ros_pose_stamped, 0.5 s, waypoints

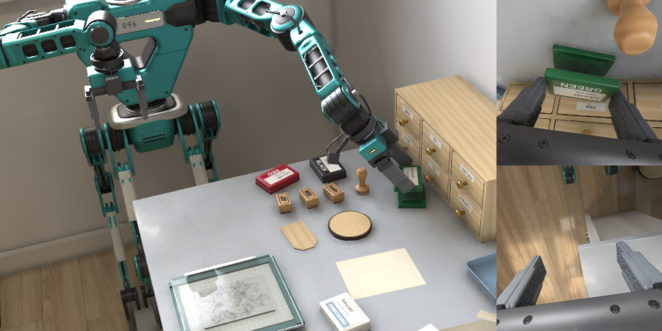R 384 -83 178, 0 0 -100, 0 100 0, 94. L 672 461 62, 24 57 -78, -92 39 0, 83. Camera 1862 -111 957, -82 17 -54, 26 96 -10
right_pose: {position: {x: 0.3842, y: -0.0829, z: 0.1785}, orientation: {x: 0.001, y: 1.000, z: 0.000, w: 0.000}}
right_gripper: {position: 0.0940}
left_pose: {position: {x: 0.6715, y: 0.4609, z: 0.0618}, orientation: {x: -0.521, y: 0.788, z: 0.181, w: 0.275}}
left_gripper: {position: 0.0830}

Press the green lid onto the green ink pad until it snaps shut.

right_pose: {position: {x: 0.3843, y: -0.0831, z: 0.1615}, orientation: {x: 0.001, y: 1.000, z: 0.000, w: 0.001}}
left_pose: {position: {x: 0.6714, y: 0.4609, z: 0.0445}, orientation: {x: -0.521, y: 0.788, z: 0.181, w: 0.275}}
left_gripper: {position: 0.0656}
